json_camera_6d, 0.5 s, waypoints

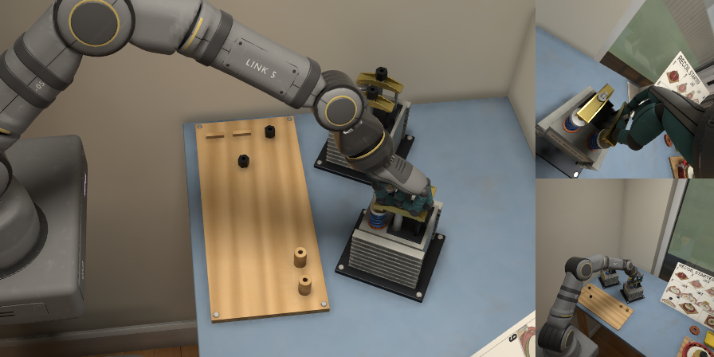R 188 45 1178, 0 64 77, 92 30 -25, 2, tips 15 28 90, 16 48 92, 5 37 55. Base. Camera 1071, 0 -64 -77
{"arm": {"position": [0.188, 0.045, 1.178], "rotation": [0.395, -0.705, 0.589, 0.919, 0.302, -0.254], "gripper": 0.002, "thumb": [0.015, 0.028, 0.090], "index": [0.016, 0.048, 0.092], "middle": [0.005, 0.037, 0.055]}, "base": [0.000, 0.000, 0.000]}

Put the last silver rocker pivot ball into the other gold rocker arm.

{"arm": {"position": [0.188, 0.045, 1.178], "rotation": [0.395, -0.705, 0.589, 0.919, 0.302, -0.254], "gripper": 0.005, "thumb": [0.015, 0.025, 0.090], "index": [0.016, 0.051, 0.092], "middle": [0.005, 0.037, 0.055]}, "base": [0.000, 0.000, 0.000]}
